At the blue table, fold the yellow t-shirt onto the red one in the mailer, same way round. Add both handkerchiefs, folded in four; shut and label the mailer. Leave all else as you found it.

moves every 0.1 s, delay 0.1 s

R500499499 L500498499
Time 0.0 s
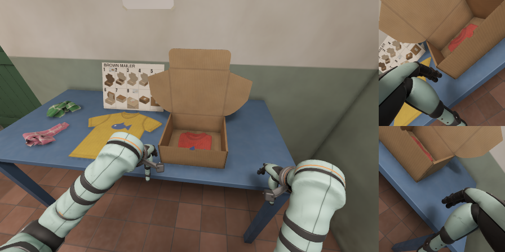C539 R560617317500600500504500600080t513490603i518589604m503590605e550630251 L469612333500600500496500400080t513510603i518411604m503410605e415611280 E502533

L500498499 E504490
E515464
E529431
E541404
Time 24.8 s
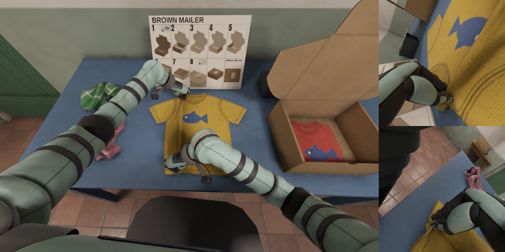C558 R488642292500600500400500504000t511531605i518539605m504542605e572620261 L492642377501596526400500504000t513468606i518455606m503459606e437594303 E506552

R503484499 L502485499
R503479499500501500500 L503480498
R504478499 L503478498
R505478498 L504478498
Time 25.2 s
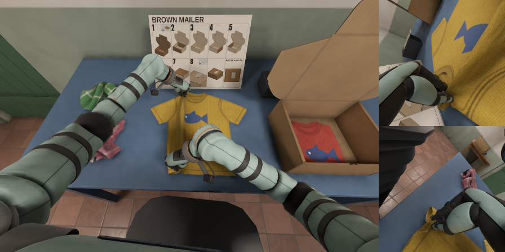C558 R489635292500600500400500505000t511532605i518539605m504542605e573618263 L492636376501597526400499504000t513468606i518455606m503459606e436593304 E506552

R505478498e503494509 L505478499
R506479499 L506478499
R506479499 L506479499
R506479499 L506479499
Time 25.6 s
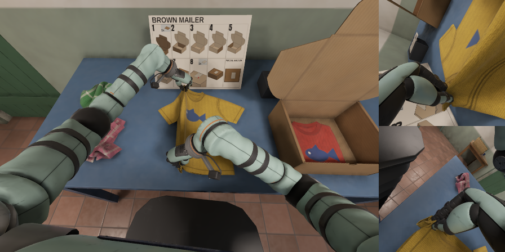C558 R492626291500600500400500505000t510532605i518539605m504542605e575615268 L495627376501597526400500504000t513468606i518455606m503459606e435590306 E506552

R505479499 L506478498
R505479499 L505478498
R505479499e503490511 L505478499
R506479499e503490511 L506478499
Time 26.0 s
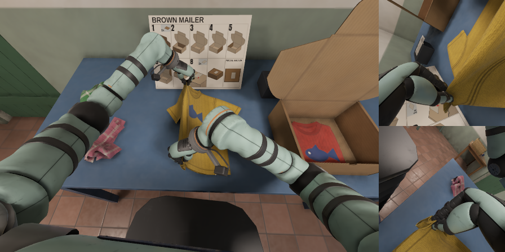C558 R494617291500600500400500505000t510532605i518539605m504542605e577610274 L497618376501597526400499504000t513468606i518455606m503459606e435587307 E506552

R506479498 L506478499
R506479499 L505479498
R505480499 L505480499
R504482499 L505482499
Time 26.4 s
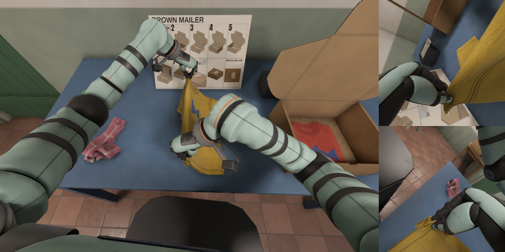C558 R496608291500600500400500505000t510532605i518539605m504542605e579605280 L500609376501597526400499504000t513468606i518455606m503459606e436582310 E506552

R503485499 L504485498
R502489498 L502489498
L501494499
R501498499
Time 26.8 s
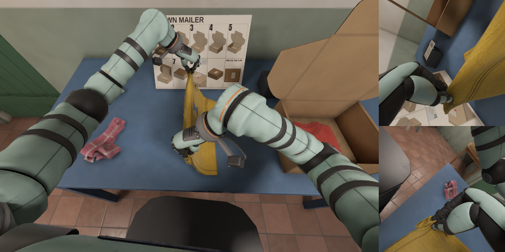C558 R498603291500600500400500505000t510532605i518539605m504542605e580599284 L501604376501597526400500504000t513468606i518455606m503459606e437579311 E506552

hold
hold
hold
hold
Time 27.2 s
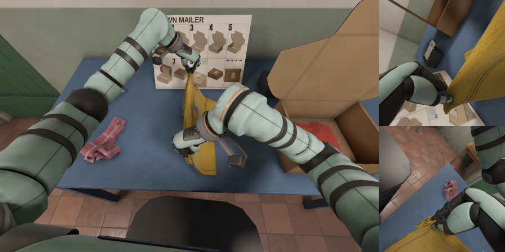C558 R498603291500600500400500505000t510532605i518539605m504542605e581599284 L501603376501597526400500504000t513468606i518455606m503459606e437579311 E506552

hold
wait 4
R499502499 L500502498
R499507499e497511492 L499505498
R499511499 L498509499
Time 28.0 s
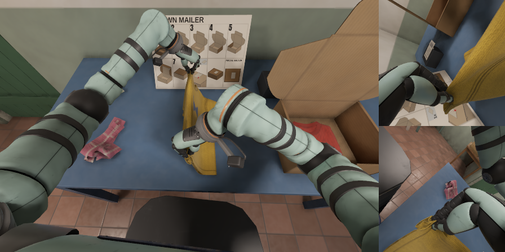C558 R498604291500600500400500505000t510532605i518539605m504542605e581600284 L501605376501597526400500504000t513468606i518455606m503459606e437579311 E506552

R497514499 L497512499
R494514499 L495511498500499500500
R491512499 L492510499
R489510499 L488510499
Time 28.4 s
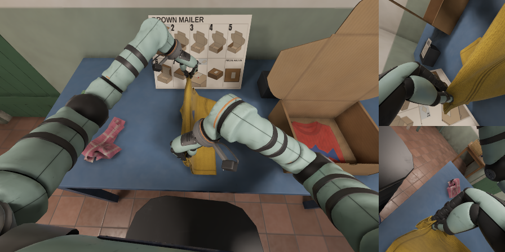C558 R496610291500600500400500505000t510532605i518539605m504542605e579605279 L499610376501597526400500504000t513468606i518455606m503459606e436582310 E506552

R487509499 L486509499
R486509500 L486508499
R486508500e486508494 L486508499
R486508499 L486508499
